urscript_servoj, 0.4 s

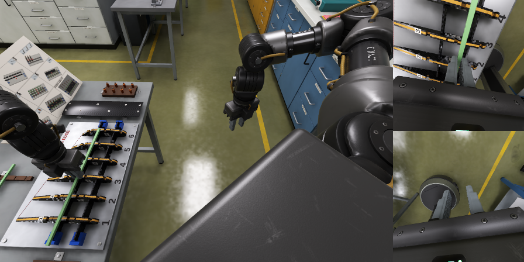R joints 98 72 -116 123 -74 -7 -30, 366 -451 971, 0 0 -100, -19 -98 0, 32. L joints 92 8 -111 82 -70 5 -57, 551 86 959, 0 -1 -100, -65 -76 1, 7. Torso joints 833. Base. Camera 109 -47 1521, 48 -39 -79, -63 -78 0
servoj([1.7183, 1.2647, -2.0216, 2.1500, -1.2845, -0.1262, -0.5259]) # right
rq_move(182) # right
servoj([1.6066, 0.1430, -1.9313, 1.4282, -1.2196, 0.0890, -0.9898]) # left
rq_move(239) # left
set_torso([0.833])
set_base([0.000, 0.000, 0.0000])

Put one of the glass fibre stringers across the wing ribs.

servoj([1.7194, 1.2618, -2.0208, 2.1523, -1.2861, -0.1255, -0.5208]) # right
servoj([1.5364, -0.0731, -1.9598, 1.1582, -1.1959, 0.1192, -1.0154]) # left
rq_move(254) # left
set_base([0.000, 0.000, -0.0006])
